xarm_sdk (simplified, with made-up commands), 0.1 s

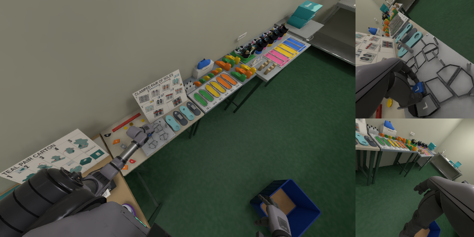R 296 -373 259, 0 0 -100, 100 0 0, 96, tips 15 -12 123, 26 105 124, 5 106 125, -16 106 122, -40 102 103. L 354 393 37, -10 19 -98, -96 25 15, 12, tips 14 -27 124, 22 -64 126, 5 -44 69, -11 -41 61, -27 -38 55. Base. Head 32 64. Camera 213 33 957, 37 23 -90, 53 -85 0
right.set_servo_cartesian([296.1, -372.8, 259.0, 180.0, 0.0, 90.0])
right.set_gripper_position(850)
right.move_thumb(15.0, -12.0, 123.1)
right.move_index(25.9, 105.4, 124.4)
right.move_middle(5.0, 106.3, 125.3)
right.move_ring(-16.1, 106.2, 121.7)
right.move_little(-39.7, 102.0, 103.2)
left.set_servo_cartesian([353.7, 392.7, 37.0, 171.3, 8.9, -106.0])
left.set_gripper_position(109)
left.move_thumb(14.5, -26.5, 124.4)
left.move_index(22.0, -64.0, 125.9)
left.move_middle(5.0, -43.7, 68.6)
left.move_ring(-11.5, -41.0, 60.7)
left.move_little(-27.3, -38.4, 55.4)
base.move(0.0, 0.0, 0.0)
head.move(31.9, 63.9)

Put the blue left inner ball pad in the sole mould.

right.set_servo_cartesian([296.4, -373.1, 259.1, 180.0, 0.0, 90.0])
left.set_servo_cartesian([353.7, 392.9, 35.1, 171.1, 9.0, -106.1])
left.set_gripper_position(0)
left.move_thumb(15.3, -31.7, 123.8)
left.move_index(21.6, -59.9, 124.5)
left.move_middle(5.0, -43.7, 68.9)
left.move_ring(-11.4, -40.6, 60.9)
left.move_little(-27.1, -38.5, 55.4)
base.move(0.0, -0.1, 0.0)
